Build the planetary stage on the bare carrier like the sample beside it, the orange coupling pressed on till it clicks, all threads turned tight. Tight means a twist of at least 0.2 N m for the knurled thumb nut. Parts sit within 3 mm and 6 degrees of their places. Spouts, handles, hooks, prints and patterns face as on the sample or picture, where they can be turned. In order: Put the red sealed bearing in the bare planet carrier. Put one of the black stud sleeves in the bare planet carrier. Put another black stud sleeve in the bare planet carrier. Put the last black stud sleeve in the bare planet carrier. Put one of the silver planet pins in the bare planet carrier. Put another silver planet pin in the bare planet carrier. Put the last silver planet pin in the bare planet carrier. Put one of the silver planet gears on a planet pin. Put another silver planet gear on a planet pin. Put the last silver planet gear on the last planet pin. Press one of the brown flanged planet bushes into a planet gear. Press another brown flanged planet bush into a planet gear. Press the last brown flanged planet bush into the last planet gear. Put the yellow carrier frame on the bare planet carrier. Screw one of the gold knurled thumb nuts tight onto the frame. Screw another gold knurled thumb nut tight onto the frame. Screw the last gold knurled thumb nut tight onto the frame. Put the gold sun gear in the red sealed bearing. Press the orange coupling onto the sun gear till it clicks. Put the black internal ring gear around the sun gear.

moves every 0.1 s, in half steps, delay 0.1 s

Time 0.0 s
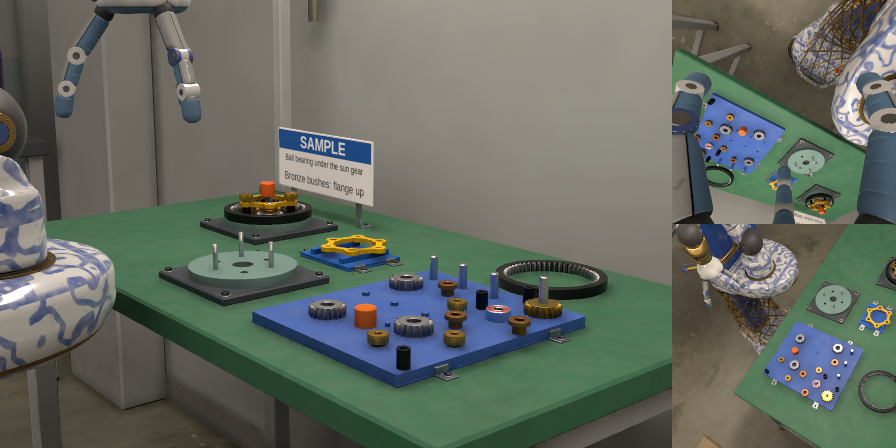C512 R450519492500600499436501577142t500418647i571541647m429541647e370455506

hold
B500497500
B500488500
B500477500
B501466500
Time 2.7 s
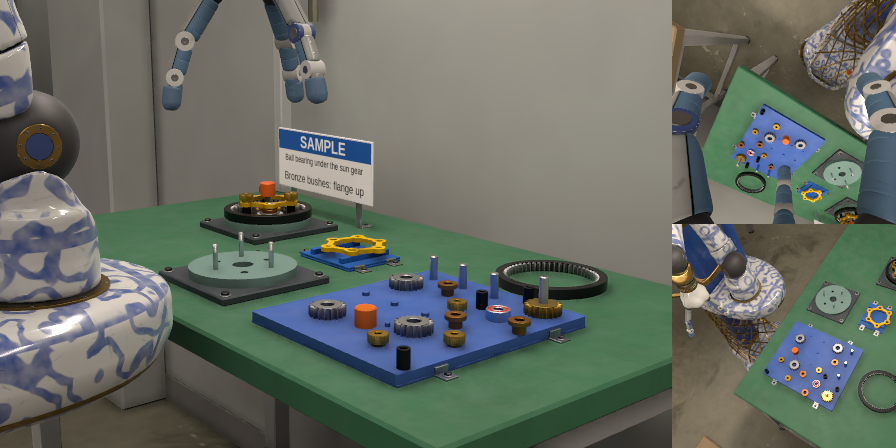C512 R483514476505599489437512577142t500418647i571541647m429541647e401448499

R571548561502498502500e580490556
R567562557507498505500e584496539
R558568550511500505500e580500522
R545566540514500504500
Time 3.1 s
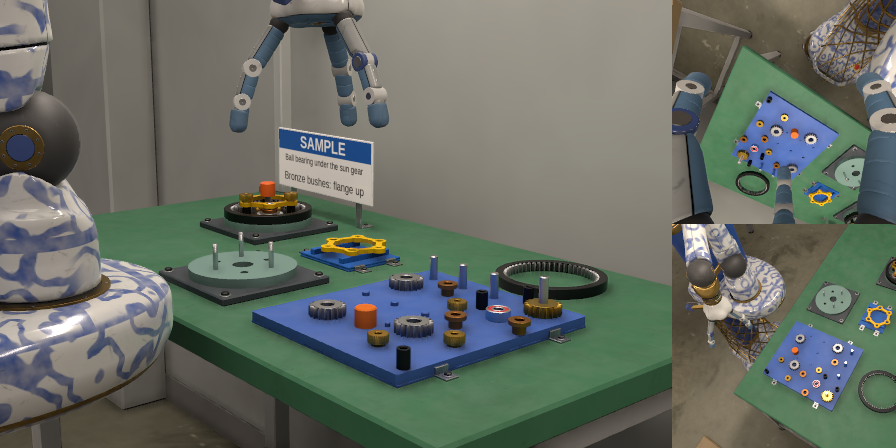C512 R496523487503599490436510576142t500418647i571541647m429541647e415447507

R534554531512500501500
R521538523510502501500
R510520513506502501500
hold
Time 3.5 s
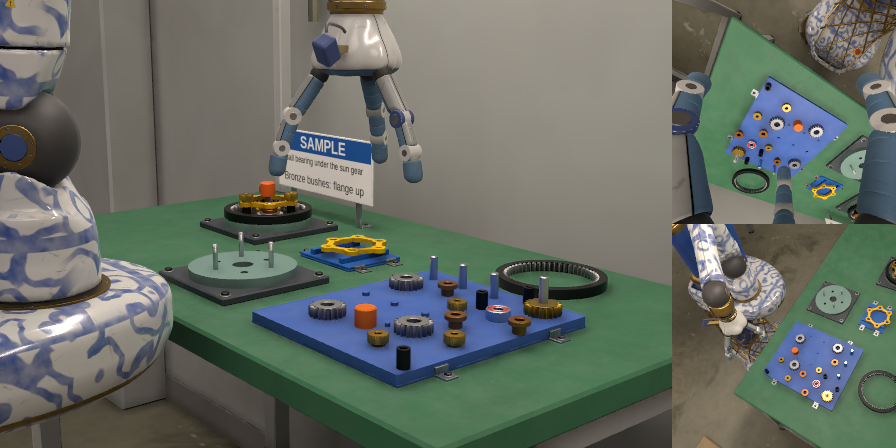C512 R503535494500600499436501577142t500418647i571541647m429541647e428448508

hold
hold
hold
R520506519t500504500i496498500m504498500
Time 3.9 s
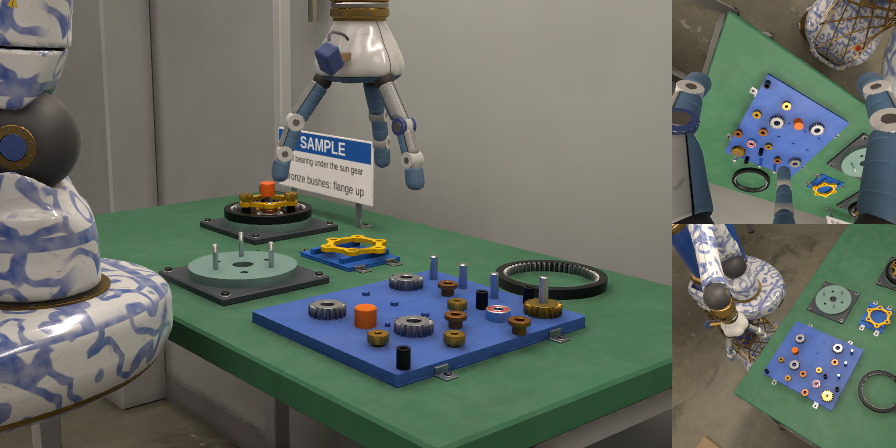C512 R504536495500600499436501577142t500418647i571541647m429541647e427448508

R541514539502498500500t500510500i492495500m508495500
R563524560t500512500i490494500m510494500
R572528572500498500500t500510500i491495500m509495500
R575532576t500507500i491495500m509495500
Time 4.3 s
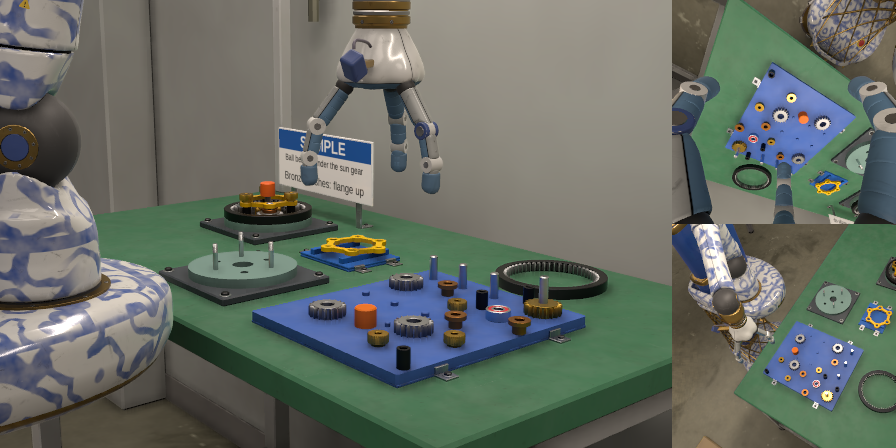C512 R511538502500600500435500576129t500428647i563536647m437536647e435449509

R577536578500496498500t500505500i491495500m509495500
R575542576t500505500i491495500m509495500
R573546574502498498500t500506500i491495500m509495500
R572552572502498498500t500507500i491495500m509495500
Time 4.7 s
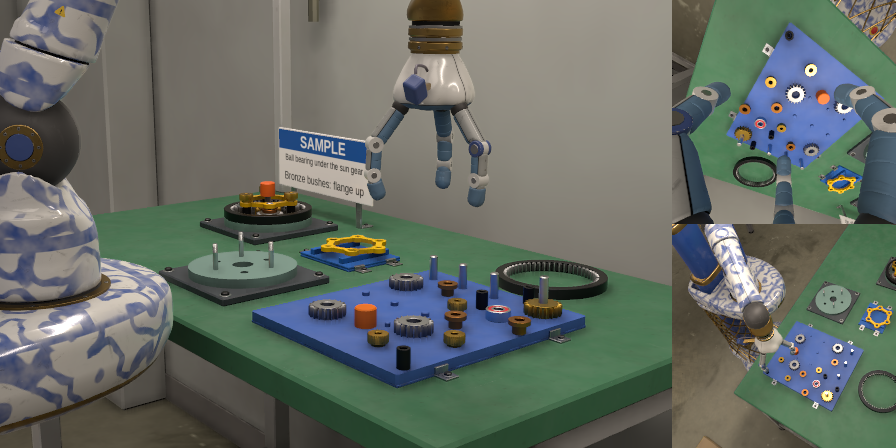C512 R527546518500600499434500575106t500436647i552530647m448530647e451455514

R570558567t500508500i490494500m510494500
R564568565500498498500t500508500i490494500m510494500
R557578558500498498500t500508500i490494500m510494500
R549590546t500508500i490494500m510494500
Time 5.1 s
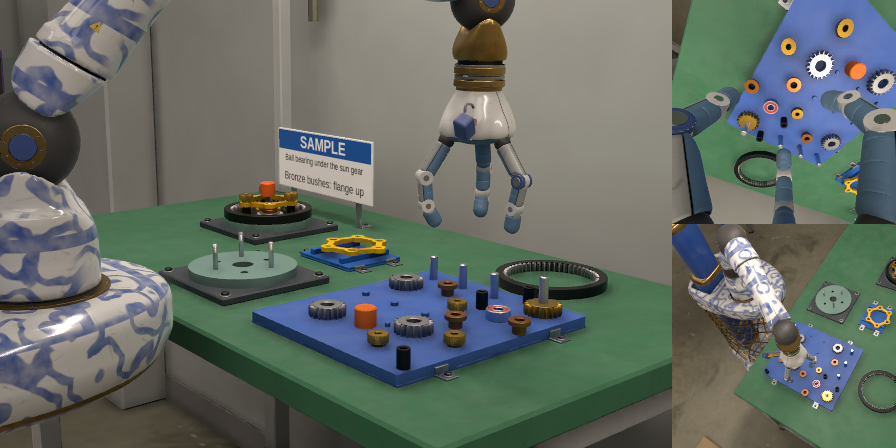C512 R542560533499600500433500574079t500447647i539522647m461522647e470469522

R538596537502498498500t500508500i489494500m511494500
R523588523t500511499i495497499m505497499
R511568509500498498500t500512499i495497499m505497499
R504538502t500512500
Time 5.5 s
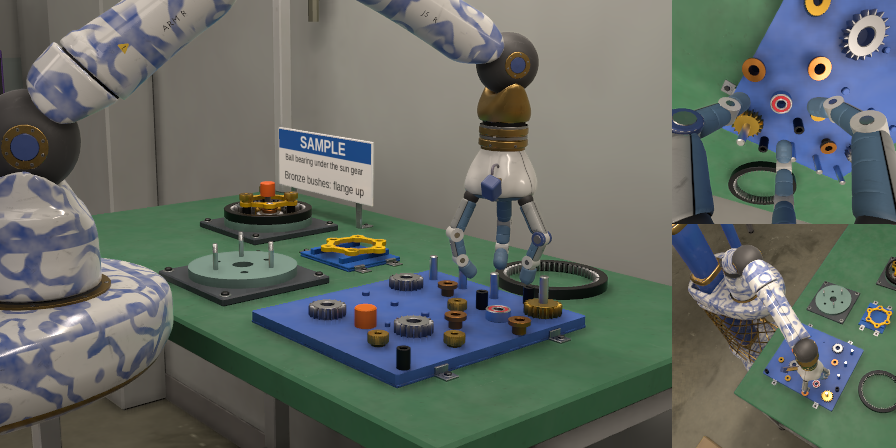C512 R549577540499600500432499573058t500457647i529517647m471517647e478478525

R500514500t500503500i494497499m506497499
Rt500513496i479488492m521488492
Rt500504500i500500501m500500501
R500500500t500511498i492495497m508495497
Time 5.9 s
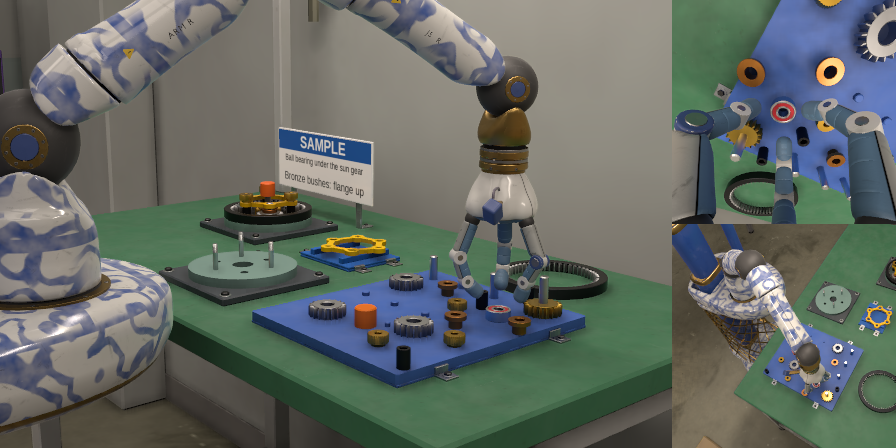C512 R549582540500600500432500573028t500472645i516510643m484510643e479480526

R501506504t500497502i510506503m490506503
R503514506
R503518506
R501518504
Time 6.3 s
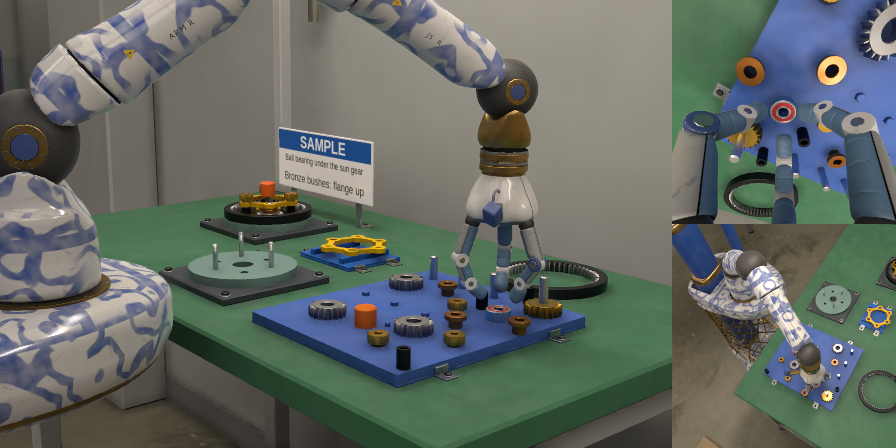C512 R550583541500600500432500573040t500471646i524514646m476514646e480482526

R502518502
R500520500
R500518498
R500514498
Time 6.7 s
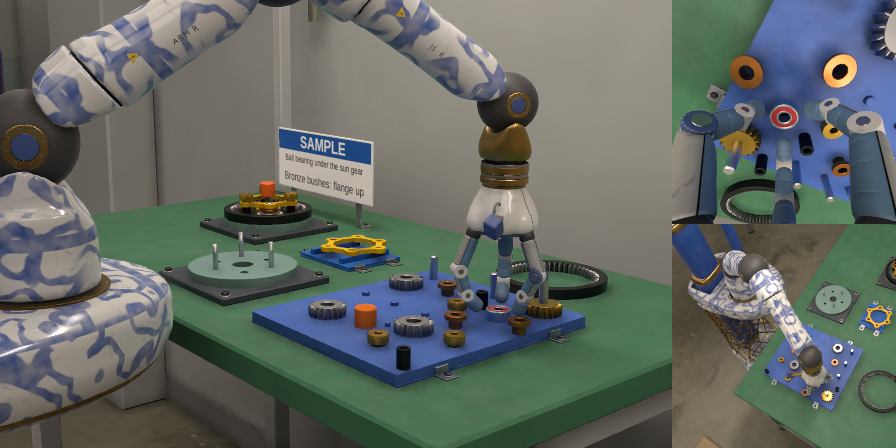C512 R550587542500600500432500573044t500470647i526515646m474515646e481484527

R500506500
hold
hold
R500500500
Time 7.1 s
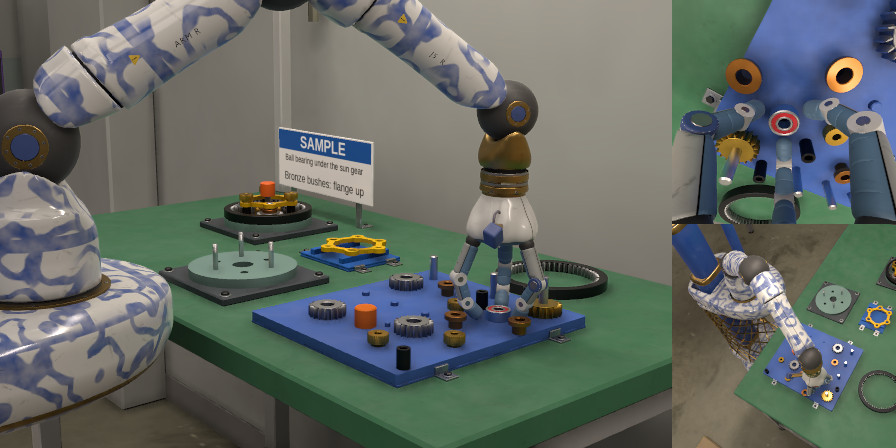C512 R550589541500600500432500573044t500470647i526515646m474515646e482484527

Rt500503500i499499501m501499501
Rt500505500i497498501m503498501
Rt500505500i496498500m504498500
Rt500505500i495497500m505497500
Rt500505500i495497500m505497500
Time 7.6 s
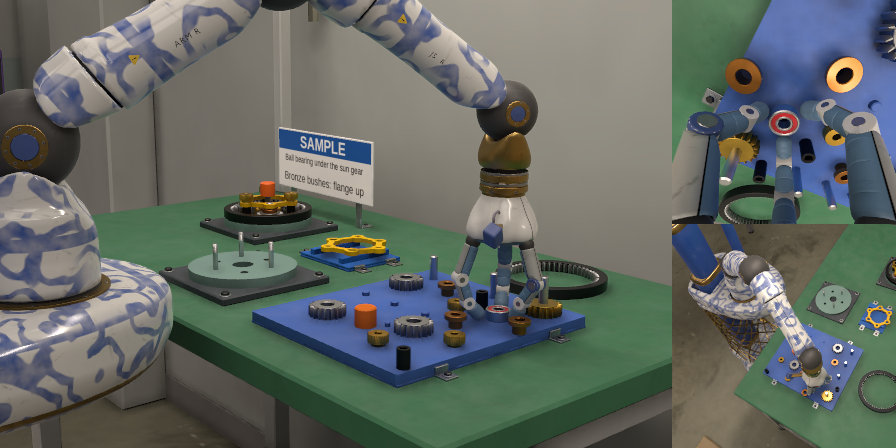C512 R550589541500600500432500573036t500475647i523513647m477513647e482484527

Rt500505500i495497500m505497500
Rt500505500i495497500m505497500
Rt500503499i495497498m505497498
Rt500509495i487493493m513493493
Rt500515492i480488488m520489488
